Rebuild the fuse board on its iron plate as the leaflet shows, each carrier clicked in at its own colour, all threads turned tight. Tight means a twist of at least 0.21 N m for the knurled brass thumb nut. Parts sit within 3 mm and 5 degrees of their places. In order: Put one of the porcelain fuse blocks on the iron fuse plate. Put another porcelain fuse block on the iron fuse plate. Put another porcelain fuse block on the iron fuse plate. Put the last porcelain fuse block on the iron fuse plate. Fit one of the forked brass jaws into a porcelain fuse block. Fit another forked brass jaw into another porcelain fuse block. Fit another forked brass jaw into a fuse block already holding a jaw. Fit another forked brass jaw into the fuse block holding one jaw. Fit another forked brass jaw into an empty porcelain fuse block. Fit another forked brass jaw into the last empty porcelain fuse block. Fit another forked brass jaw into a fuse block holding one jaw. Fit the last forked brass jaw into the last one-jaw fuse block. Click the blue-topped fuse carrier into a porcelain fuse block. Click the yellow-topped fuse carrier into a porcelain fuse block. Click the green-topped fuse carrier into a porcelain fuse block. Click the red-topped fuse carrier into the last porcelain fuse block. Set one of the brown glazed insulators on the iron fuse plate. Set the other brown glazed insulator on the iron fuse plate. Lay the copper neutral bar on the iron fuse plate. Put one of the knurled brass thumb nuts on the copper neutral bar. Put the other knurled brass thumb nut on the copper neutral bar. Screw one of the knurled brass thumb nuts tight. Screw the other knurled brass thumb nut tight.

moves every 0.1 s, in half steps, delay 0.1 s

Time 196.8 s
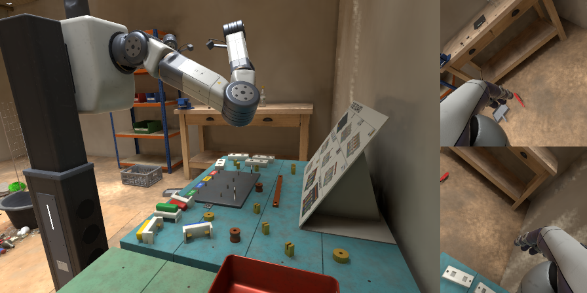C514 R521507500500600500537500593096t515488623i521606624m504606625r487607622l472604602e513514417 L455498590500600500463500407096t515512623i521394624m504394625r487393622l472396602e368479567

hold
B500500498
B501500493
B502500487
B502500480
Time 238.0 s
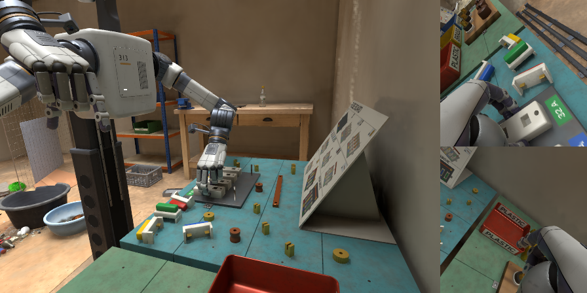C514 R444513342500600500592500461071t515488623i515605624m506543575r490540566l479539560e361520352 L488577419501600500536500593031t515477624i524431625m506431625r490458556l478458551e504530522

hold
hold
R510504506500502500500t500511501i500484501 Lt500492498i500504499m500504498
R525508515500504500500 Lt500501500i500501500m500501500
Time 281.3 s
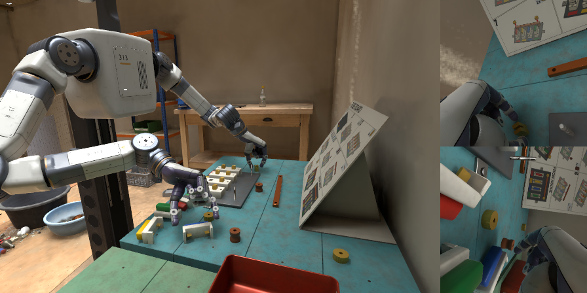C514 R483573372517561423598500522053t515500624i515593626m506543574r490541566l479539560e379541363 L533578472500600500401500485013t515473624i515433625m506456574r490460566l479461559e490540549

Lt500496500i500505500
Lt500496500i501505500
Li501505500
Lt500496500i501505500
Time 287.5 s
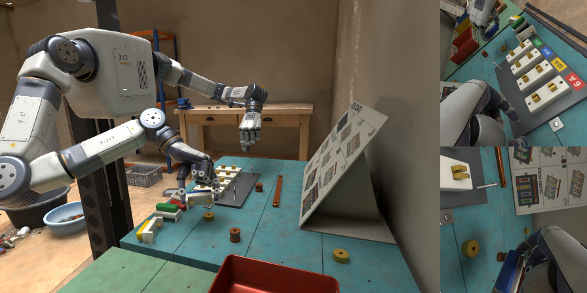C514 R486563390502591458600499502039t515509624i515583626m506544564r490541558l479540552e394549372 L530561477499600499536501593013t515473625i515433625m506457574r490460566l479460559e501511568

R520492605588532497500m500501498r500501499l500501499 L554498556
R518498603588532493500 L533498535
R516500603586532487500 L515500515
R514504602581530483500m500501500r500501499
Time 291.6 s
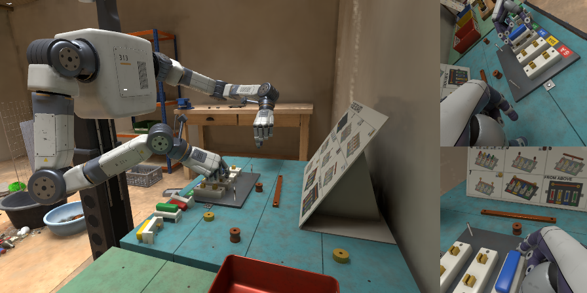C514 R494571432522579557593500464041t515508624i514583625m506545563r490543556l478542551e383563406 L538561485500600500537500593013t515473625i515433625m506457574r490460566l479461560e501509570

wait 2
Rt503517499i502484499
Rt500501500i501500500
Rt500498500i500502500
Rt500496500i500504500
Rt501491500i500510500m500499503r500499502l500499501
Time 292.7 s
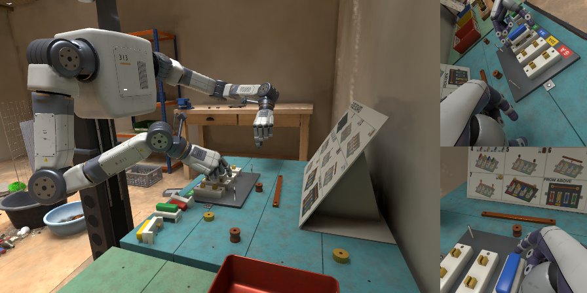C514 R494568432523579557593500463055t515499624i514594625m506544568r490541560l478540555e384563406 L538561485500600500537500593013t515473625i515433625m506457574r490460566l479461560e501509570

R487458482494512502500m500499505r500499505
R470470461488526506500r500500502l500500502e489496484
R454486440480542513500r500500502e472496489
R439496416475560519500e469498515
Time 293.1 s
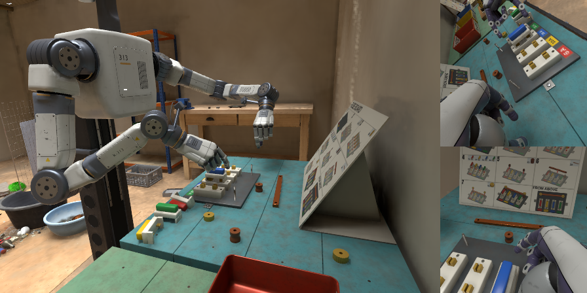C514 R490561426528583549587500451054t515500624i515594625m506543574r490540565l478539559e382562404 L538561485500600500537500593013t515473625i515433625m506457574r490460566l479461560e500509570

R430498401473570523500e479500525
R426498395475576529500e498500502
R426500391477578533500e522502495
R427500387481578537500e542506498
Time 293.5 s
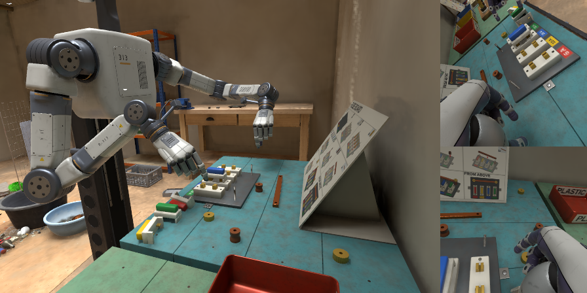C514 R474561402528595515547500412054t515500624i515594625m506543574r490540566l478539559e380562406 L538561485500600500537500593013t515473625i515433625m506457574r490460566l479461560e500509570

R429500387488576539500e555508514
R438502396491570536500e567512569
R444508410495562532500e574510605
R458516440499546526500e557504582
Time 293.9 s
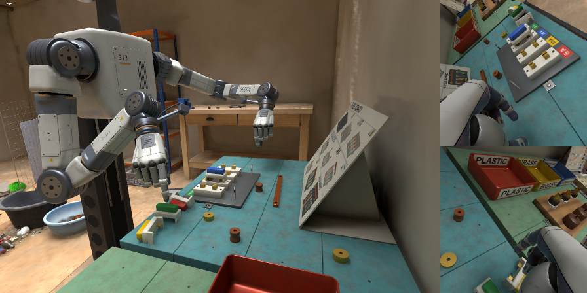C514 R461561381510599501504500400054t515500624i515594625m506543574r490540566l478539559e392564418 L538561485500600500537500593013t515473625i515433625m506457574r490460566l479461560e501509570

R473520463501528518500e531498535
R487516478500514510500e510498512
hold
hold
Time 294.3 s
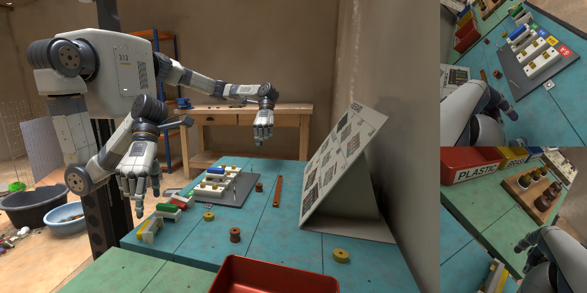C514 R456564374500600501486501401054t515500624i515594625m506543574r490540566l478539559e396564423 L538561485500600500537500593013t515473625i515433625m506457574r490460566l479461560e500509570

hold
R500500500
Rt500499500i501502500m500500504
Rt500495500i503506500m499505522
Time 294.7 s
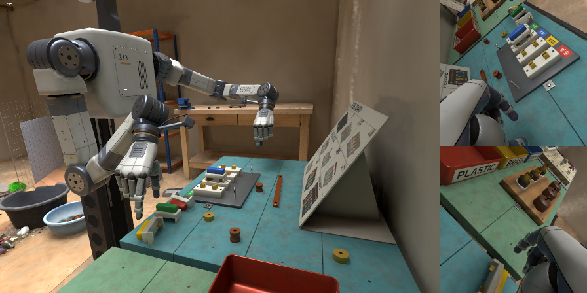C514 R456564374500600500486500401054t515500624i515594625m506543574r490540566l478539559e396564423 L538561485500600500537500593013t515473625i515433625m506457574r490460566l479461560e500509570

Rt500491500i506509500m498528544
Rt500490498i506508499m498552543
Rt500493499i505506499m499555526
Rm503537506
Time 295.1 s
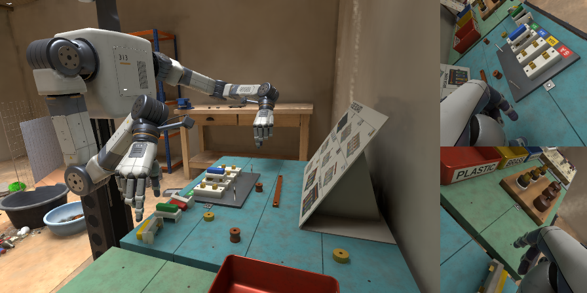C514 R456564374500600500486500401087t515490623i522603625m504581623r490540566l478539559e396564423 L538561485500600500537500593013t515473625i515433625m506457574r490460566l479461560e500509570

Rm502516500
hold
hold
hold
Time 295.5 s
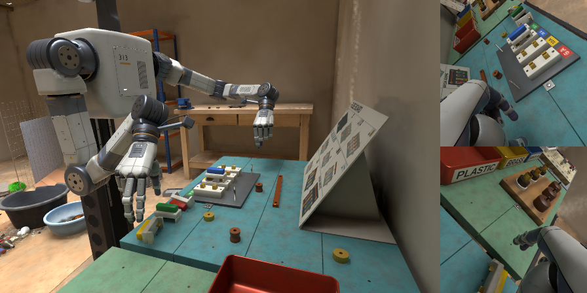C514 R456564374500600500486500401096t515488623i523606624m506606625r490540566l478539559e396564423 L538561485500600500537500593013t515473625i515433625m506457574r490460566l479461560e500509570

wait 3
Rt500510502i500486501m500490500
Ri500485501m500488500
Rt500509501i500489500m500488500
Rt500505500m500495500
Rt500504500m500496500
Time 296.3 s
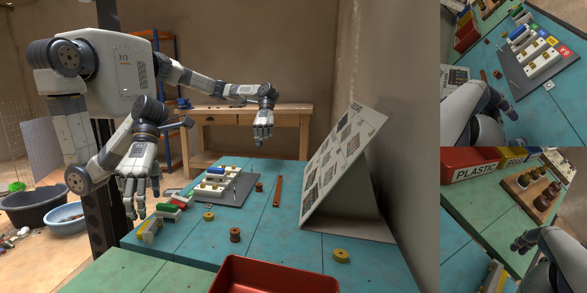C514 R456564374500600500486500401077t515500624i523591625m506592625r490540566l478539559e396564423 L538561485500600500537500593013t515473625i515433625m506457574r490460566l479461560e500509570

Rt500501500i500499500m500499500
R500506500t500508501i500495501m500496500r500500499e492502492
R500514500t500502500i501500500m500499500r500499500e486502491
R500526500t500507500i500497500m500496499r500500499e480502497
R500536498t500498500i500502500m500501500r500500501
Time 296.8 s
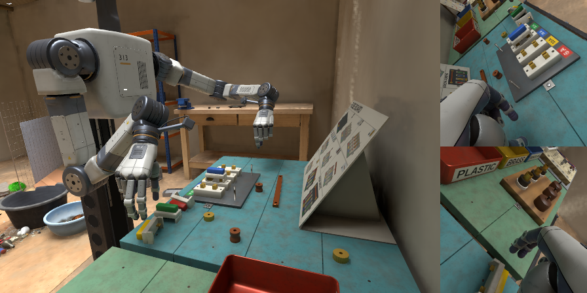C514 R456566374500600500486500401070t515504625i524589626m506590625r490540566l478539559e394564422 L538561485500600500537500593013t515473625i515433625m506457574r490460566l479461560e501509570

R500542498t500498500i500502500
R500542500e474500497
R500540500e474500493
R500538498500502500500e478498499
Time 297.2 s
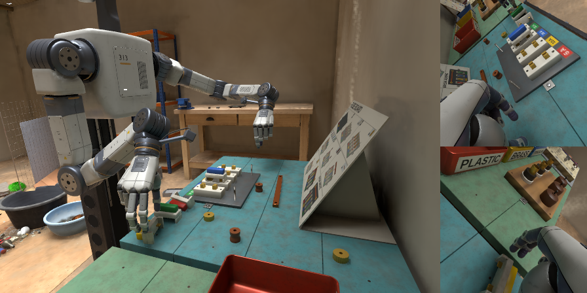C514 R456574374500600500486500401072t515503625i524591626m506591625r490540567l478539559e389564422 L538561485500600500537500593013t515473625i515433625m506457574r490460566l479461560e501509570

R500532500r500500499e486498505
R500520500e492500504
R500510500
hold
